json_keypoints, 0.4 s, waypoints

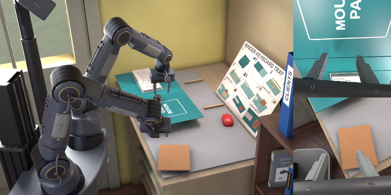R 399 41 188, -2 58 -82, 100 4 1, 55. L 347 498 116, -11 23 -97, -95 -32 3, 55. Base. Camera 622 -1223 1111, -17 84 -51, 98 17 -6
{"right": {"points": [401.6, -28.7, 286.1, 361.8, 39.1, 187.9, 436.9, 42.3, 188.4]}, "left": {"points": [360.0, 471.4, 232.5, 311.9, 486.3, 117.3, 382.6, 510.5, 115.2]}, "base": [0.0, 0.0, 0.000]}

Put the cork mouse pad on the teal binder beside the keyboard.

{"right": {"points": [355.0, 25.5, 227.3, 312.6, 81.3, 122.9, 387.4, 87.8, 123.1]}, "left": {"points": [406.1, 395.9, 231.6, 362.0, 399.7, 113.9, 433.8, 420.3, 111.4]}, "base": [-0.1, 0.0, 0.000]}
